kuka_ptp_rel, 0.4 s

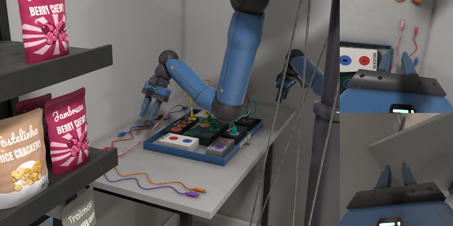R joints 6 6 103 0 -86 -34, 549 -263 880, 39 -4 -92, -43 87 -22, 32. L joints 19 6 112 -26 -110 -80, 421 426 928, -5 41 -91, 79 58 22, 30. Torso joints 712. Base. Camera -1048 900 1468, 88 -34 -33, -36 -93 -1

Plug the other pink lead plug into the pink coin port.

R: PTP_REL {A1 0.13, A2 -0.13, A3 0.22, A4 0.10, A5 -0.03, A6 -0.10}
L: PTP_REL {A1 1.41, A2 6.11, A3 -25.49, A4 -20.59, A5 6.57, A6 -0.35}
